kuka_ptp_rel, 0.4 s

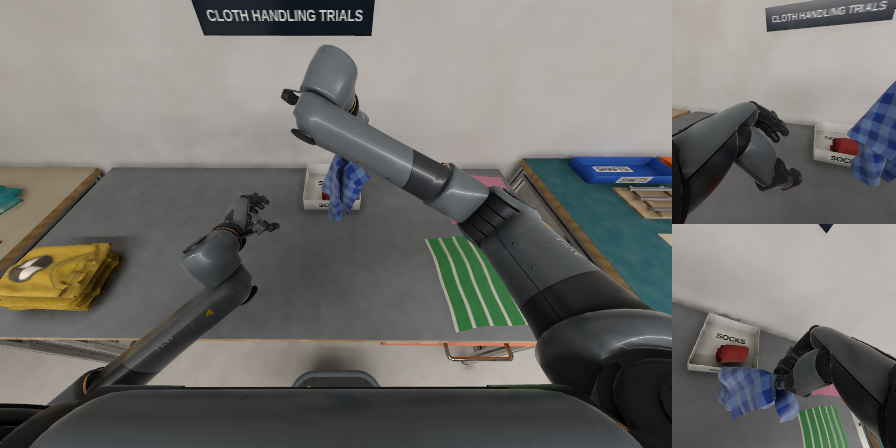R joints 65 25 -48 97 30 -114 85, 615 -24 1129, -1 0 -100, 89 -46 -1, 0, tips 15 38 124, 24 51 125, 6 51 126, -13 48 121. L joints -10 46 -29 137 -17 -57 101, 503 175 1018, 52 -42 -74, -81 -53 -26, 55, tips 17 -11 123, 27 -83 125, 6 -83 125, -16 -82 121. Torso joints 714. Base. Head 0 52. Camera 126 0 1462, 62 0 -79, 0 -100 0

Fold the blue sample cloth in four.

R: PTP_REL {A1 7.44, A2 -1.70, A3 -6.81, A4 -4.53, A5 7.27, A6 -0.93, A7 11.01}
L: PTP_REL {A1 -0.87, A2 -10.84, A3 -5.27, A4 -4.83, A5 -19.15, A6 -1.42, A7 9.18}
L: GRIP(55.1)
SET_torso({t1 -1.7})
